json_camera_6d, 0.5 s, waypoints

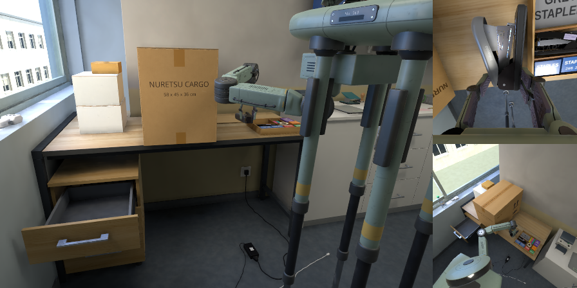R 170 -154 1478, -2 94 33, 99 -2 13, 57. Base. Camera 1194, 2 -94 -33
{"arm": {"position": [0.170, -0.154, 1.478], "rotation": [-0.131, -0.331, 0.935, 0.991, -0.021, 0.131], "gripper": 0.057}, "base": [0.000, 0.000, 0.000]}

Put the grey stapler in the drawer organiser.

{"arm": {"position": [0.232, -0.170, 1.497], "rotation": [-0.551, -0.290, 0.783, 0.834, -0.167, 0.525], "gripper": 0.052}, "base": [0.000, 0.000, 0.000]}
